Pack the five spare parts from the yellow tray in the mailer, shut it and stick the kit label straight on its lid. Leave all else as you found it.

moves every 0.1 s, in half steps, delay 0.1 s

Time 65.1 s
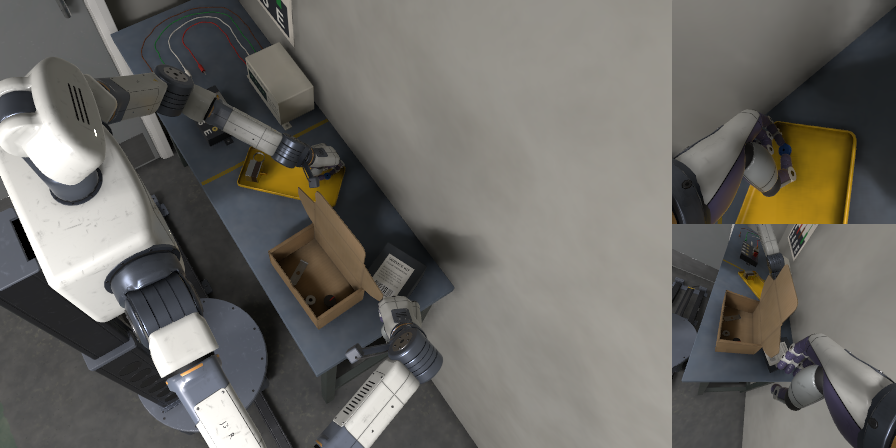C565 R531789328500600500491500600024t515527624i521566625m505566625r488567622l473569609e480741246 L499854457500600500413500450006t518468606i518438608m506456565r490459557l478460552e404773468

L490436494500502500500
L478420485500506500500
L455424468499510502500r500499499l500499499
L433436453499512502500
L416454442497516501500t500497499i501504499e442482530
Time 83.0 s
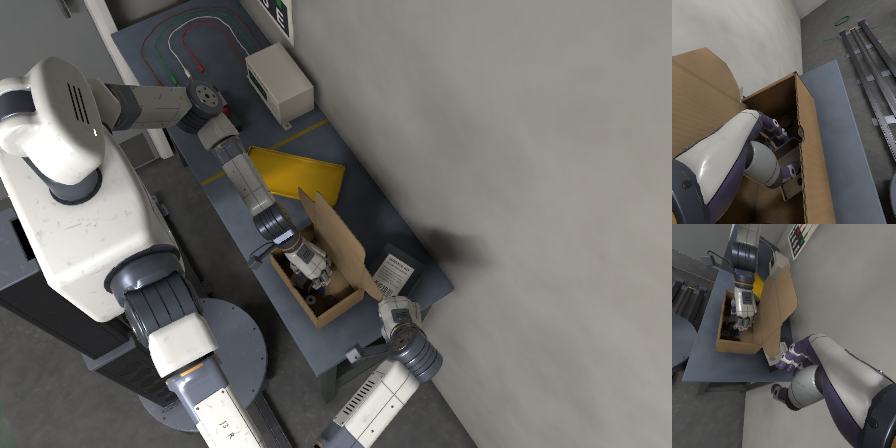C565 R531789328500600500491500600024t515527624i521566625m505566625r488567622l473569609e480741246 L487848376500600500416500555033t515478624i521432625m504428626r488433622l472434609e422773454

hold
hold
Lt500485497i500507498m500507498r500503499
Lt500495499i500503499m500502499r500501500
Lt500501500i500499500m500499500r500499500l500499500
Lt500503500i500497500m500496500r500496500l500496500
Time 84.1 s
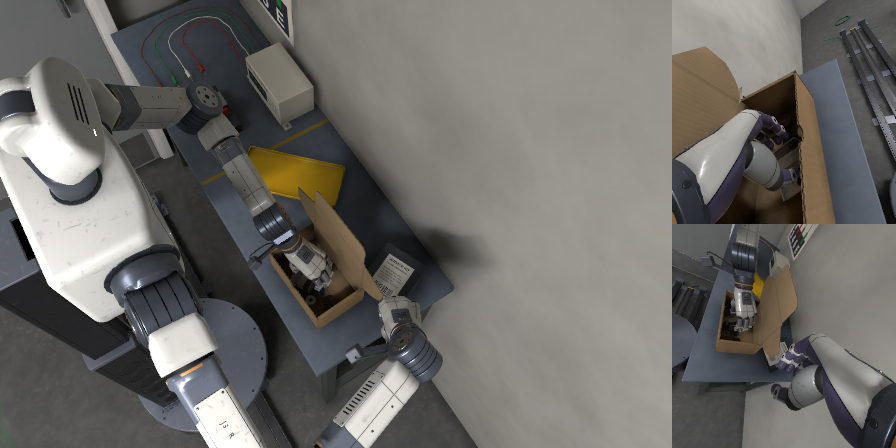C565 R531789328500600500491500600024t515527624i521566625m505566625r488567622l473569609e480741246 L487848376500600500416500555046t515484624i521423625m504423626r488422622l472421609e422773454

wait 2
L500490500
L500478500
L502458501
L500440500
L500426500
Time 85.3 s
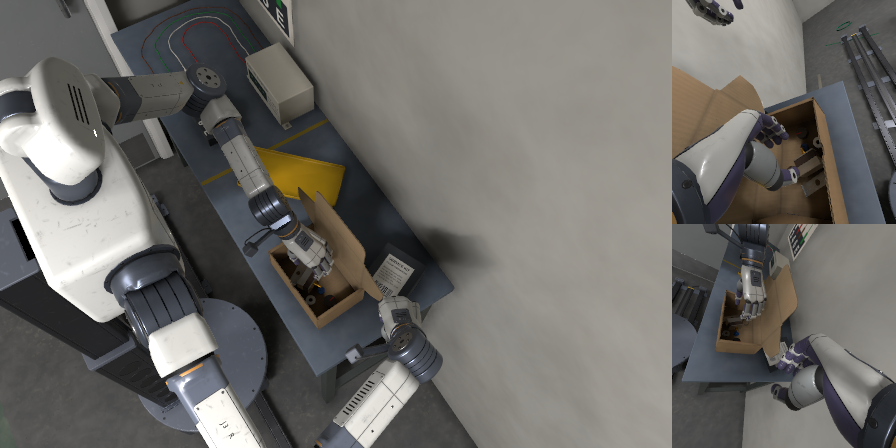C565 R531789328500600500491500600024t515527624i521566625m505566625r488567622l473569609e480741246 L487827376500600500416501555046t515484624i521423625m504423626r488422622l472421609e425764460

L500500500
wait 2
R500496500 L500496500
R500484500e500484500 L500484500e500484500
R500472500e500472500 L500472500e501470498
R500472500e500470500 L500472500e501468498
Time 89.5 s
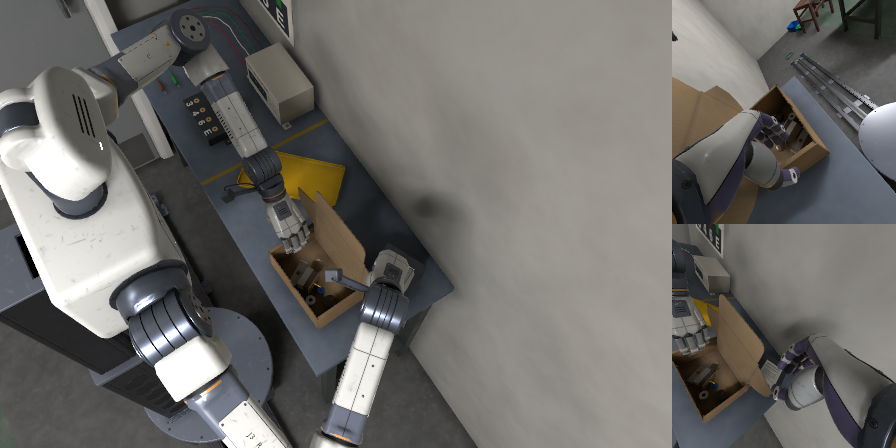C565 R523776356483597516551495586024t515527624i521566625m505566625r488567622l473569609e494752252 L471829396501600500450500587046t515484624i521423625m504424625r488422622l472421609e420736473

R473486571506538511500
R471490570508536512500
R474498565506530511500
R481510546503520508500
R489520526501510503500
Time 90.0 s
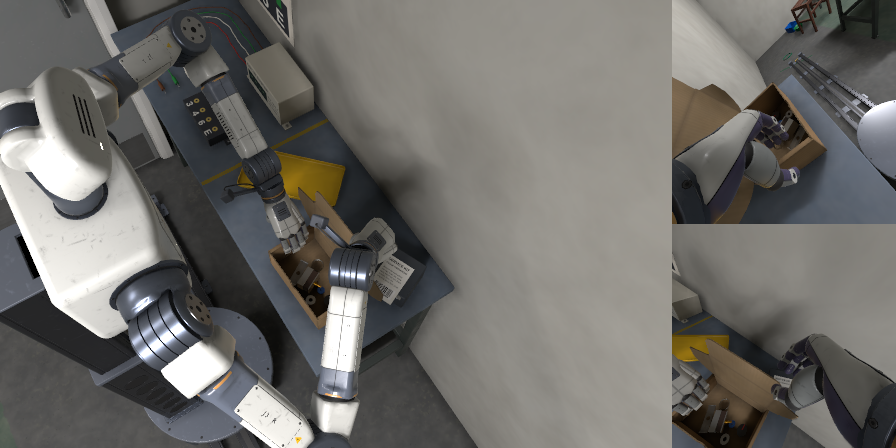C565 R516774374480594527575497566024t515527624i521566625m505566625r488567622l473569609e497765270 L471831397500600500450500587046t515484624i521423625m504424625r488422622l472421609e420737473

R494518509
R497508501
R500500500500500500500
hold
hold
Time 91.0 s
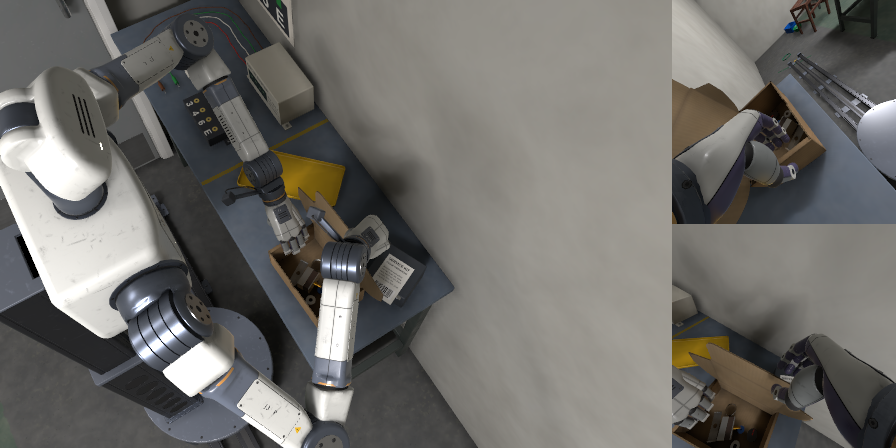C565 R514782376479594527577498564024t515527624i521566625m505566625r488567622l473569609e494769271 L471835395500600500451500587035t515478624i521428626m504428625r488429622l472427609e422740470

R492528510 L500526500t500496500i500504500m500504500e510508491
R496516505 L500516500t500494499i500504499e507504494
Lt501487497i500507498m500504499
Lt500497500i500502500m500501500
R500500500 Lt500504501i500497501
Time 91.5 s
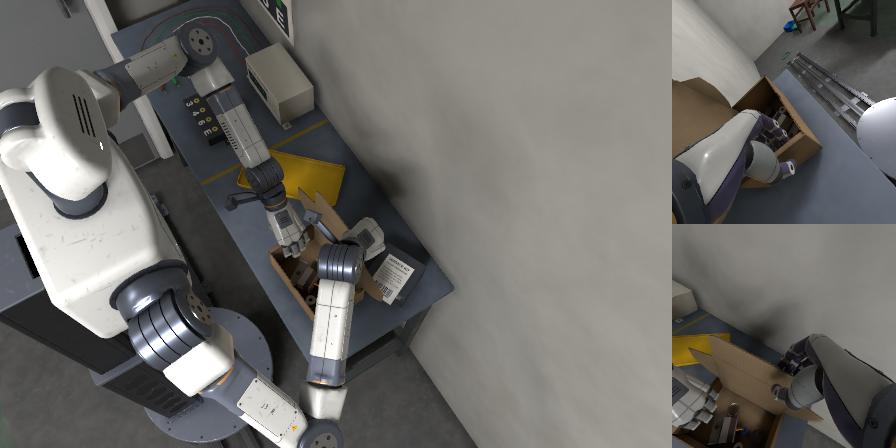C565 R513787378479594527577498564024t515527624i521566625m505566625r488567622l473569609e492771271 L472840395500600500451500587016t516467623i521438624m504434625r488433622l472431609e423741469

Lt499507502
Rt500504500i500496500m499496500r500494500l500495500 Lt500498500i500504500m500504500r500506500l500506500
Lt500495500
Ri500496500m500496500r500494499l500495500 Lt500494500i500506500m500505500r500506499l500506500
Rt499503500i500496500m500496500r500494499l500494500 Lt500496500i500505500m500504500r500506499l501506500
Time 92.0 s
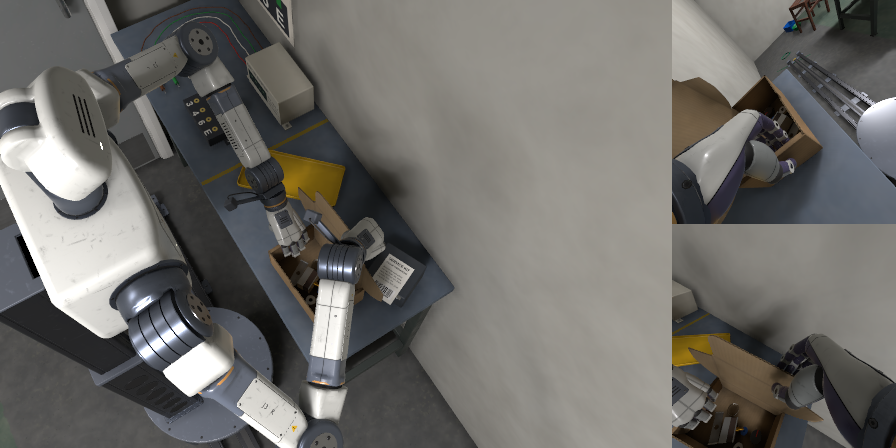C565 R513787378479594527577498564017t516530624i521563625m504563625r488562622l473564609e492771271 L472840396500600500451500587015t515468624i521439625m504438625r488438622l472437609e423741469

Ri500496500m500496500r500494500l500494500 Lt500496500i500505500m500504500r500506500l501506500
Rt500503500i500495500m500496500l500494500 Lt500499500i500506500m500505500l500506500
Rt500503500i500495500m500496500r500495500l500494500 Li500501500m500505500r500505500l500506500
Rt500503500i500495500m500496500r500495500l500495500 Lt500500499m500505500r500505500
Rt500503500i500495500m500496500 Lm500505500
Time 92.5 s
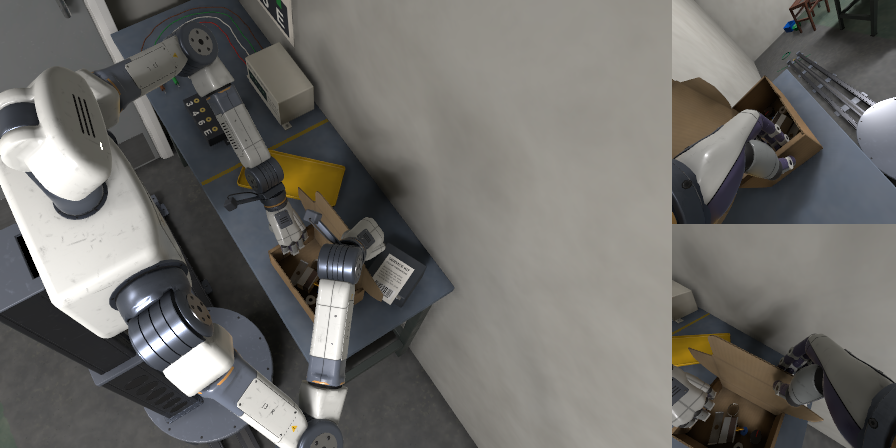C565 R513787378479594527577498564007t515534624i521556625m504557625r488554622l472555610e492771271 L472840395500600500451500587008t515466625i521443626m504444625r488446622l472446610e423741469

Rt500504500i500495500m500495500 Lt500492498i500506498m500501499r500501499l500502500
Rm500495500 Lt502480494i500511496m500503498r500503499
Rt500500501i500498499m500501500r500498500l500498500 Lt503470488i499516494m501505496r501504498
Rt501511496i499493497m500499499r500497500l500496500 Lt504468486i499517493m501507496
Rt503523490i499488494m501496497 Lt503469486m501508496r501505498
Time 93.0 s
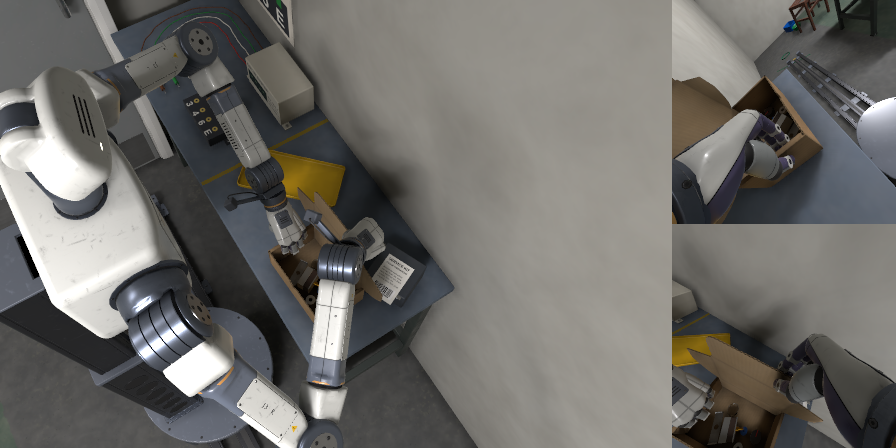C565 R513787378479594527577498564001t515536625i521552626m504552625r488550622l472552610e492771271 L472840396500600500451500587004t515464624i521445626m504446625r487448622l472448610e423741469

Rt504530485i499484492m501493496r501495498 Li498518492
Rt503528487r501494497
Ri500482492m500493497 L498500499m500506497
Rt504527487
Rm500494497
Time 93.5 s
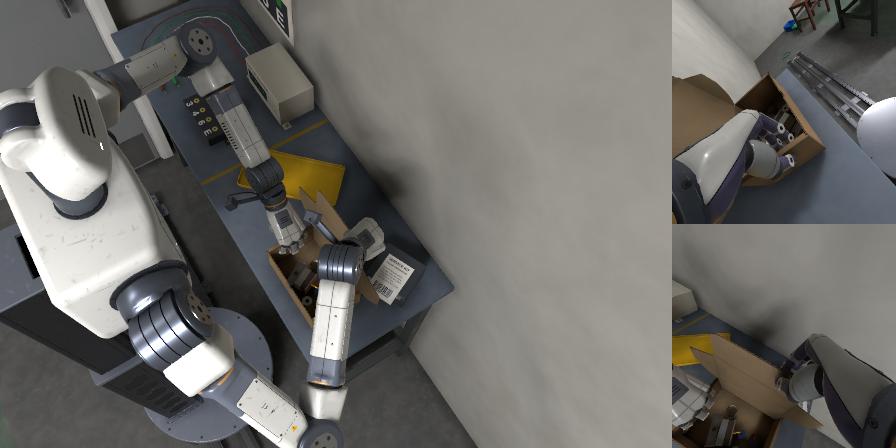C565 R513787378479594527577498564000t515539623i518552625m504551624r487548622l472549610e492771271 L472840396500600500451500587004t518466625i529447625m505447624r488448622l472448610e423741469

Li491517492r501505498
hold
hold
R500500500505502493500 Li503515494r501506497
R498502499510502485500
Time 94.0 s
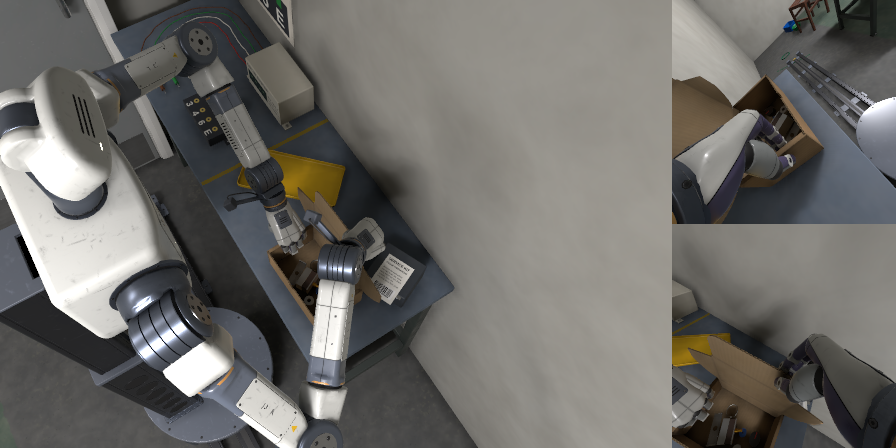C565 R513787378480594528577498564000t515539624i519551625m504551624r487549622l472549610e491771271 L471840395500600500451500587004t516464624i517446625m504446625r488448622l472448610e423741469

R497504497516500476500
R495506496520500472500 Lt500469486i499517493
R493508495521500470500
R493508495522502468500
R495508496522502468500t502526487l501498499
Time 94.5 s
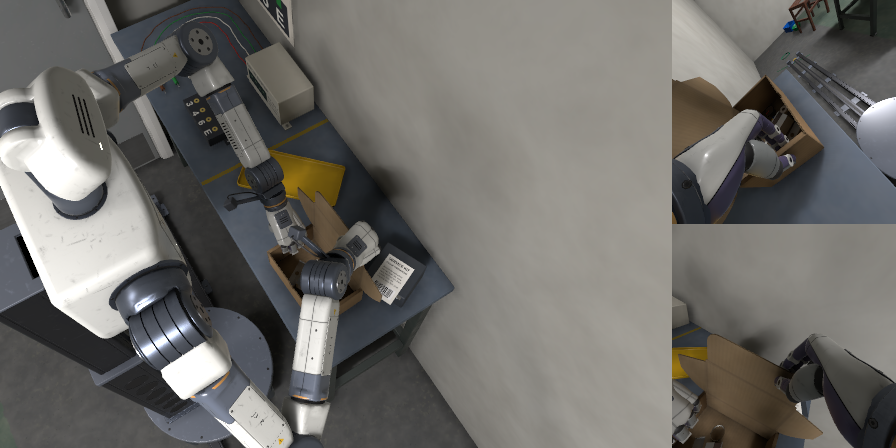C565 R513787378501590543573470562000t516540623i519552626m504551624r487548622l472549610e480774262 L471840395500600500451500587004t517464624i519445626m504446625r488448622l472448610e423741469

R495510496524500469500
R495510496524500469500
R493510495522500468500 Lt499469485
R491512494522502468500
R490514494524502469500t501526488i500479491l500499499
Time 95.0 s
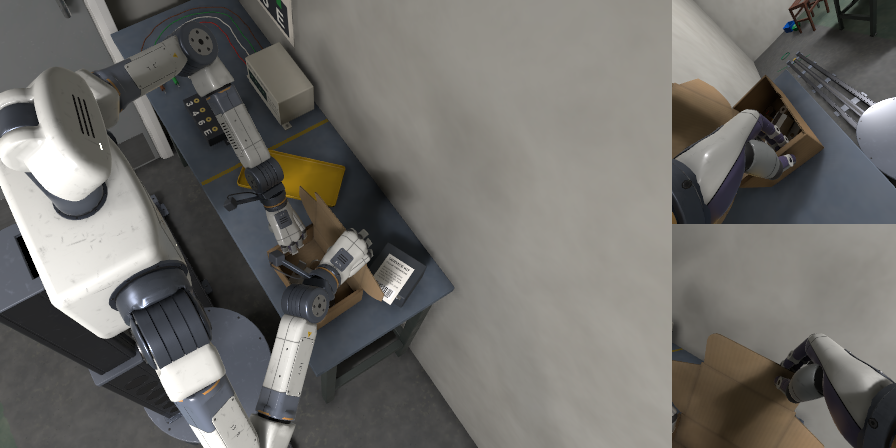C565 R512788377524577560560440553000t516540623i519553626m504551624r487548621l472549609e459779257 L471840395500600500451500587004t517464624i519445626m504446625r488448622l472448610e423741469

R488516493524502467500
R489518491522502466500 Lt498470486i501517492
R487520490522502466500
R486524488524502467500
R484528487524502467500
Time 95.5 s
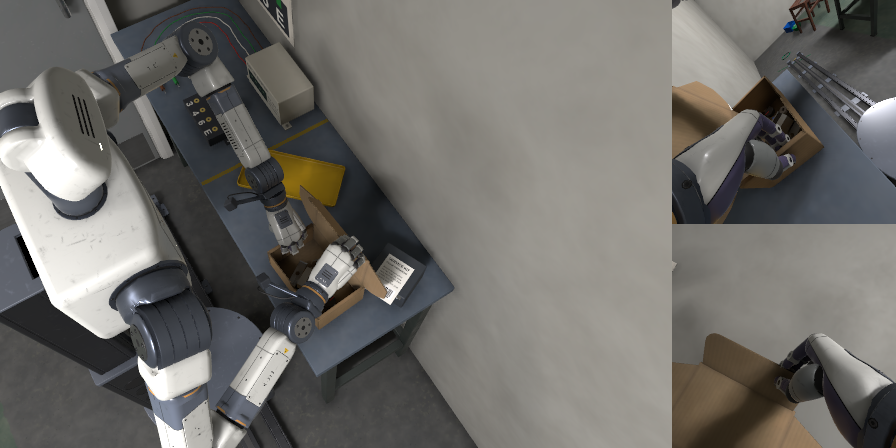C565 R509790375542554573540417538000t516540623i520553626m504551624r487548622l472549609e430786266 L472840395500600500451500587004t518464624i525445626m504446625r488448622l472448610e423741469

R483530489522502468500
R487534490522502468500
R489540491524500469500
R491546494524500469500e499518551
R495548496523502470500e524520536 Lt496470486i495518492
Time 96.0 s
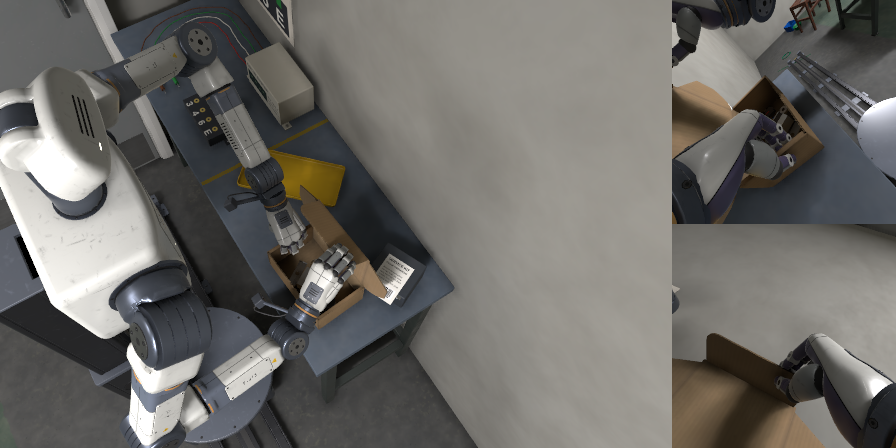C565 R505796372553524581514403519000t515540623i520552626m504551624r487549622l472549609e417790281 L472840396501600500451500587004t518464624i525445626m505446624r488448622l472448610e423741469

R499546497519502475500e538518524
R503538499514502482500e538514518
R503524499508502490500t501526488i499482491m501494497r502493497l501499500e527508509 Li490519491m500504499
hold
R503506499500500500500
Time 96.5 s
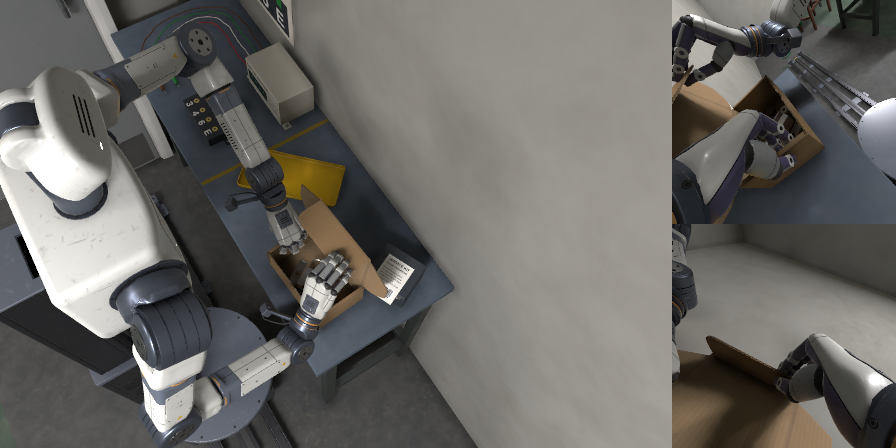C565 R504803372557503582496400506000t515539624i521551626m504551624r488550622l472549609e424792284 L472840395500600500450500587004t516465624i524445626m504447625r488449621l472448610e423741469

Lt499469486i498518492m500505497
hold
R504504500498500506500t500514495i499491497m500497499r500497498 Lt499484494i498509496m500503498r500503499
R503500499494500510500t500499500i500499500m500499500r500499500e497494481 Lt498500500i495501500m500500501r500499500
R501492498489500517500t500498500i500502500m500502500r500502500l500502500e495488464 Lt498502500i496498500m500497501r500497500l500498500
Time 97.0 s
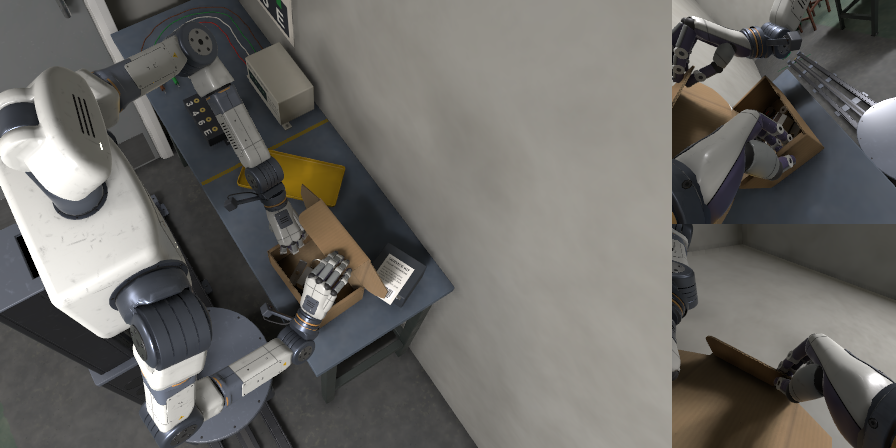C565 R504803372556504583497400507000t515538624i520552626m504551625r487550622l473549609e424792283 L472840396500600500451500587005t516466624i524445626m504446625r488449622l472448610e423741469

R503486499484500524500t500496500i500505500m500504500r501504500l500504500e496482446 Lt499503500i498496500m500495501r500496500l500495500
R503482499482500527500t500491500i500513499m500511500r500515499l499515501e499478439 Lt500509499i499488500m500489500r500489500l500486500
R500480500480500528500t500490500i500515499m500511500r500514499l499518501e499476444 Lt500509499i499488499m500490499r500491500
R498478499480500528500t500494500i500514498m500513499r500510498l500513500e498476452 L500492500t500504500i500493500r500491500l500493500
R498476499480500528500i500507499m500510500r500505500l501506499 L500480500i500499500m500497500r500495500l500494499
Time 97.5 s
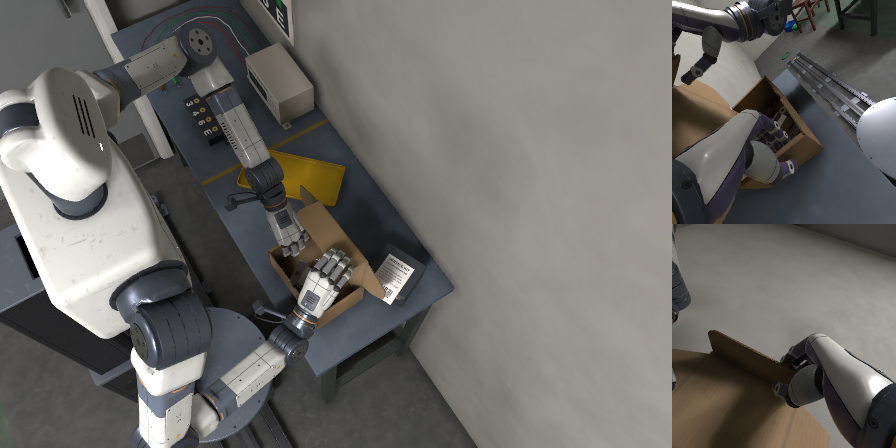C565 R504799372553529580518404522022t515528624i521566625m504564625r488564622l472565610e423787269 L472840396500600500451500587026t515475624i521433625m504435625r488438622l472435610e423741469

R500476500481500527500i500499500m500505500l501503499 L500460504497496501500t500498500i500501500
R504474502481500527500i500496501m500499501l500502500 L499438508495490502500r500498500l500497500
R505476504481502527500m500496501 L499432513493482501500r500499500
R505478504483502526500 L497444518490472503500
R498476495486500518500 L497456524485464505500
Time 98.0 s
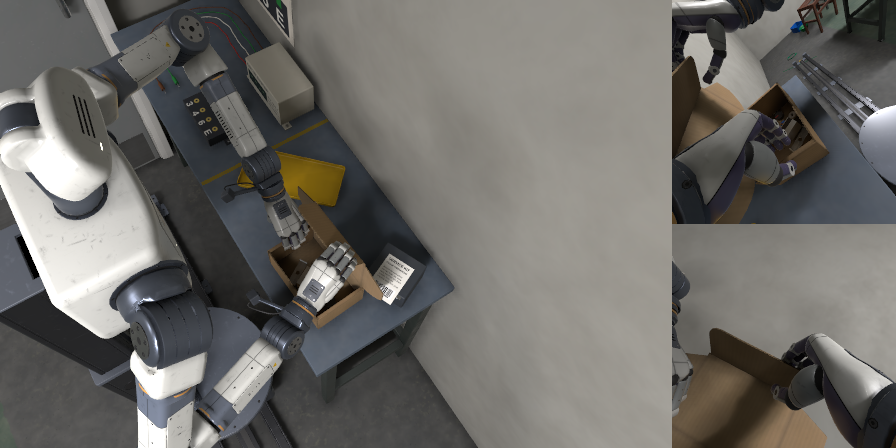C565 R505794372543554573540417538025t515527624i521567625m504568625r488567622l473569609e427783261 L471827397500600496443503582025t515473624i521434625m504433625r488433622l472431609e415736475

R489470480491500511500 L495462528483462504500
R486468466494500509500 L496462526485464505500
R489470457495500511500 L495462524485464505500
R506482459495500517500 L497462524486464503500
R530498469491498527500 L498462525486464503500
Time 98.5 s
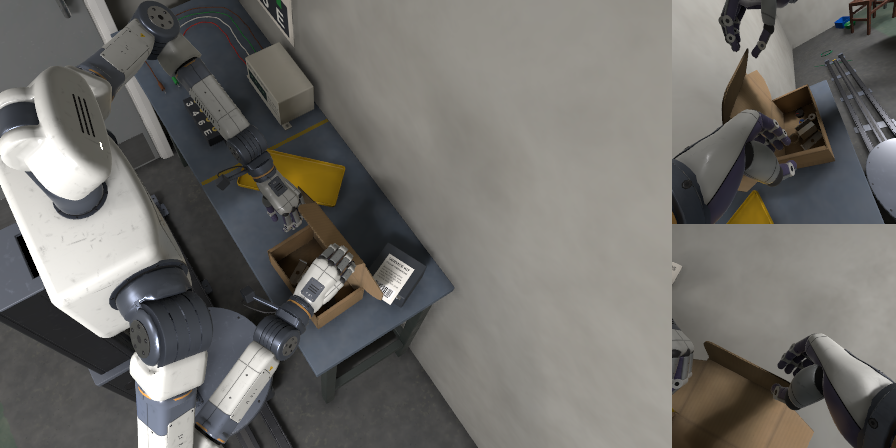C565 R502787364536564569550425544024t515527624i521567625m504567625r488567622l473569609e430776251 L470816403499598482419510558025t515473624i521434625m504433625r488433622l472431609e397739480

R547512476489498532500 L498464527485464505500
R552516478488498534500 L500468526483464504500
R551518475488498534500 L499470528484464502500
R548516476488498534500 L499472528486464503500
R548516476488500534500 L499476528485462505500
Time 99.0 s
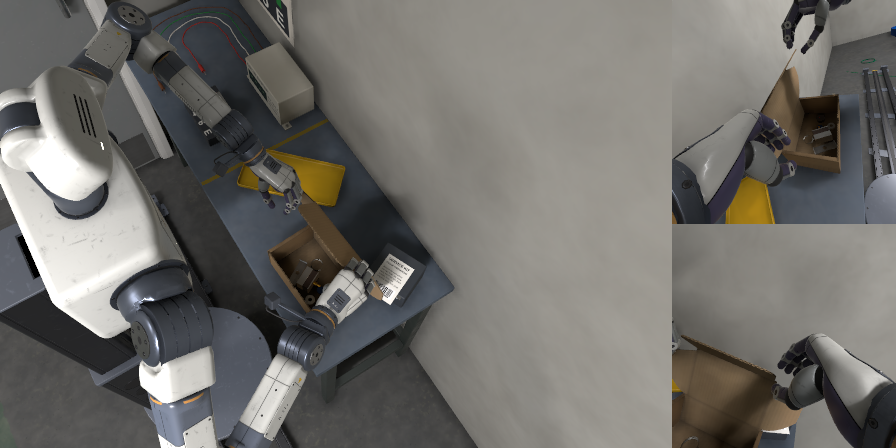C565 R514791357511578562569450552024t515527624i521567625m504567625r488567622l473569609e456764241 L470806411505595469404513524025t515473624i521434625m504433625r488433622l472431609e382741481

R550516477488498534500 L501480529485464505500
R552516478488498534500 L505484530486464503500
R553514481488498534500 L507484531486464503500
R552512482486498535500 L508486527485464505500
R556508479486498535500 L510486528485464505500
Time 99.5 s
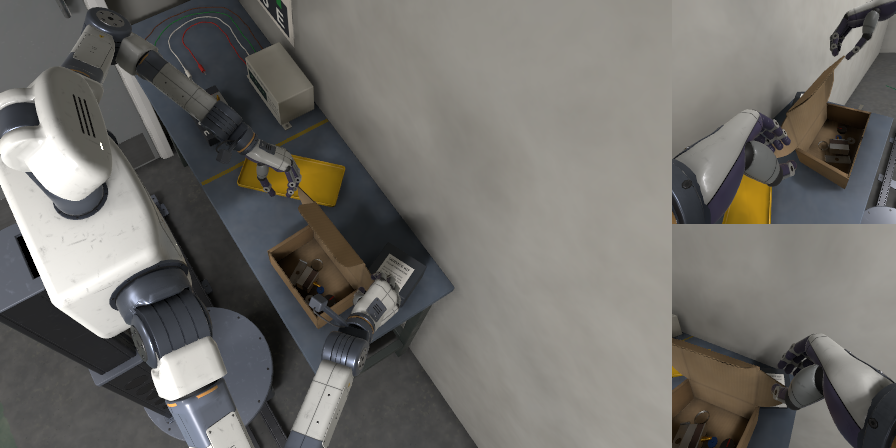C565 R525795352487583554579476556024t515527624i521567625m504567625r488567622l472569609e483742238 L471802417513591460401511494025t515473624i521434625m504433625r488433622l472431609e373744480

R552512482489500532500 L513488527486464503500
R542522493491500529500 L513488527486462503500e487510495
R520528504494500521500 L514488525486462503500
R504528510497500512500 L515488526486464503500
R495520511 L518496520486466503500
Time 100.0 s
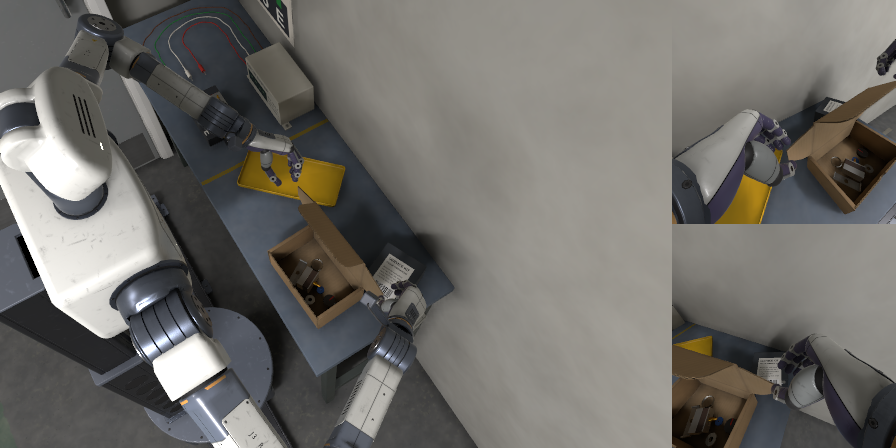C565 R534800350466582546581500558024t515527624i521567625m504567625r488567622l472569609e491742244 L475798424525586454408505460025t515473624i521434625m504433625r488433622l472431609e370747478

R495508507 L520506515486468503500
L520518504488474502500
L516524492495486502500
L512522487
hold
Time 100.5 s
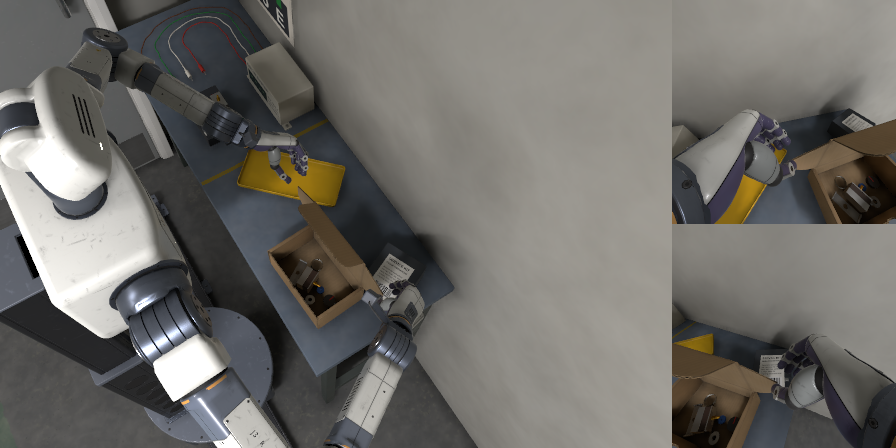C565 R533802351466582546581501558024t515527624i521567625m504567625r488567622l472569609e491743244 L480801425533582453419499442025t515473624i521434625m504433625r488433622l472431609e372754475

hold
hold
R497506507500498500500 L500512496
R493514512 L505526489
R489524517500498500500 L510538480
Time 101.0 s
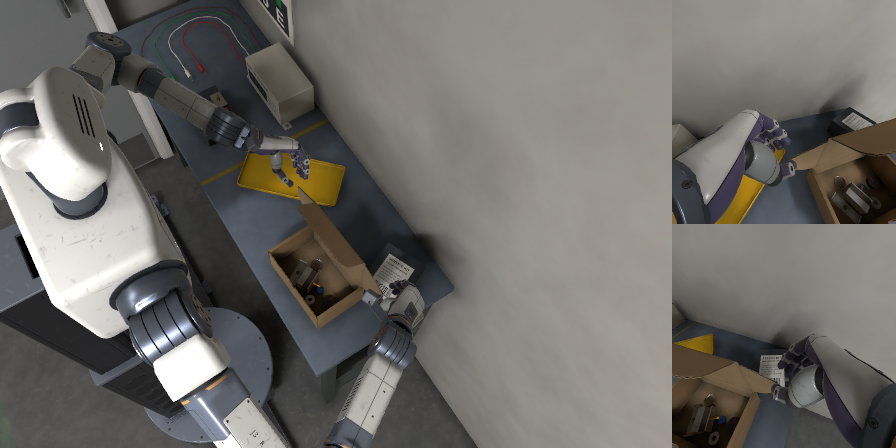C565 R532803352466582546581501559024t515527624i521567625m504567625r488567622l472569609e491745245 L480804424532582453419499442025t515473624i521434625m504433625r488433622l472431609e373756473

R486530518 L515540478
R485534520 L513538477
R486534518 L511528483
R488530514 L506516490
R491522511
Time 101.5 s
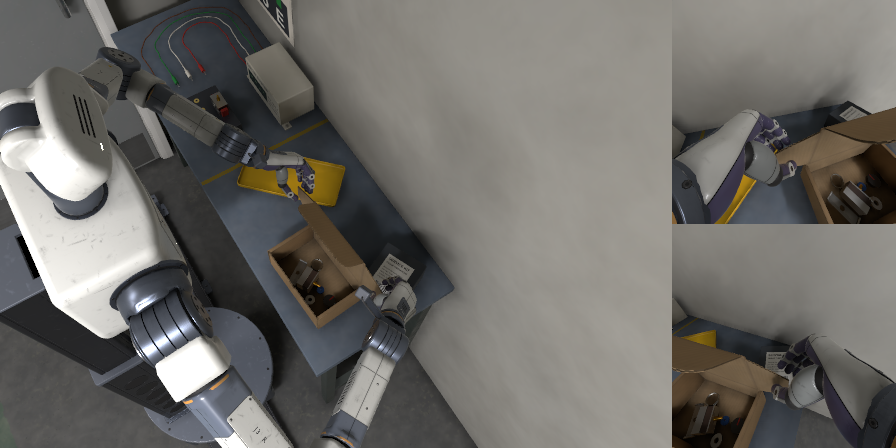C565 R529811357465582546581501559024t515527624i521567625m504567625r488567622l472569609e489752249 L484813419532582453418499442025t515473624i521434625m504433625r488433622l472431609e376763469

R495512507
hold
R500500500
L500500500
hold
Rt500503500i500496500m500495500r500495500l500495500 Lt500496500i500505500m500505500r500505500l500506500
hold
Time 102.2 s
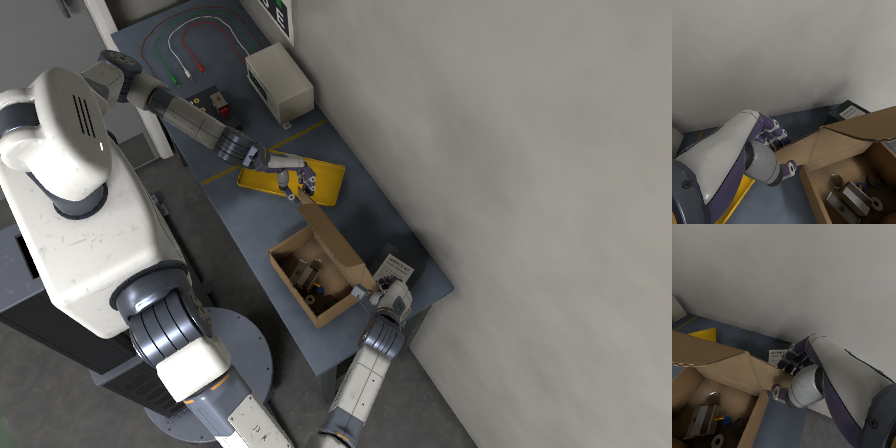C565 R528813357465582546581501559023t515528624i521566625m504566626r488566622l472568609e489754249 L484813419532582453419499442023t515472624i521435625m504434625r488434622l472433610e376763469

Rt500503500i500496500m500495500r500495500l500495500 Li500505500m500505500r500505500l500506500
Rt500503500i500496500m500495499r500495500l500494500 Lt500497500i500505500m500505500r500505500l500506500
Rt500503500i500496500m500495500r500495500l500494500 Lt500497500i500505500m500505500r500505500l500506500
Rt500503500i500495500m500495500r500495500l500494500 Lt500497501i500506500m500505500r500505500l500506500
Rt500503500i500495500m500495500r500495500l500494500 Lt500496501i500506500m500505500r500505500l500506500
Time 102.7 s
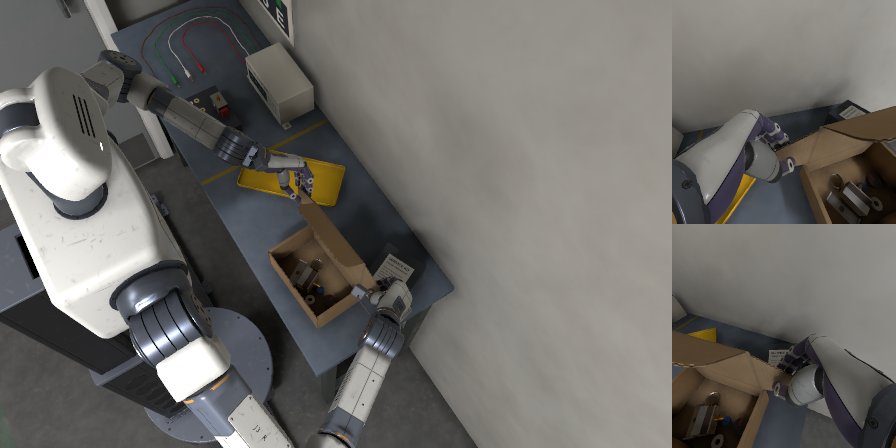C565 R528813357465582546581501559010t516533624i521559625m504557625r488558622l472558609e489754249 L484813419532582453419499442009t515467624i521443626m504443625r488443622l472443610e376763469

Rt499503500i500495500m500495500r500495500l500494500 Lt500496500i500506500m500505500r500505500
Rt499504500i500495500m500495500r500495500 Lt500493500m500505500r500505500
Rt500504500i500495500 Lt500493499i500503499
Rt500504500m500499500 Lt500498499i500503499m500501499r500505500l501503500
Rt501504499i500498499m500499499r500495500l500497500 Lt501492497i500506498m500502498r500502499l501504500
